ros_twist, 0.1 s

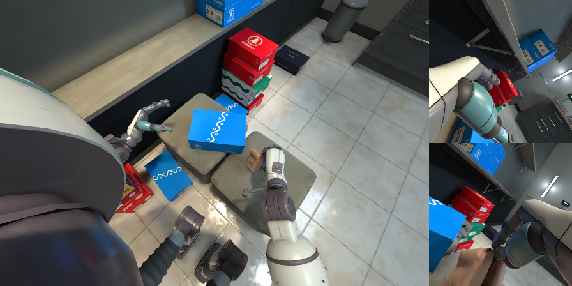R 556 2 566, 50 21 -84, 77 32 54, 0, tips 21 53 151, 33 65 155, 5 63 154. L 411 434 648, 78 -63 -3, -63 -78 4, 119, tips 21 13 152, 30 -130 154, 6 -130 154. Base. Head 37 65. Camera 225 37 1208, 33 26 -91, 61 -79 0

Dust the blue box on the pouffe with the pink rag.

right_twist: {linear: {x: -0.041, y: -0.085, z: -0.190}, angular: {x: 0.01, y: 0.01, z: -0.04}}
right_gripper: {position: 0.000}
right_thumb: {thumb_x: 0.000, thumb_y: 0.000, thumb_z: 0.000}
right_index: {index_x: 0.000, index_y: 0.000, index_z: 0.000}
right_middle: {middle_x: 0.000, middle_y: 0.000, middle_z: 0.000}
left_twist: {linear: {x: 0.000, y: 0.000, z: 0.000}, angular: {x: 0.00, y: 0.00, z: 0.00}}
left_gripper: {position: 0.119}
left_thumb: {thumb_x: 0.000, thumb_y: 0.000, thumb_z: 0.000}
left_index: {index_x: 0.000, index_y: 0.000, index_z: 0.000}
left_middle: {middle_x: 0.000, middle_y: 0.000, middle_z: 0.000}
cmd_vel: {linear: {x: 0.000, y: 0.000}, angular: {z: 0.00}}
head: {pan: 0.00, tilt: 0.00}
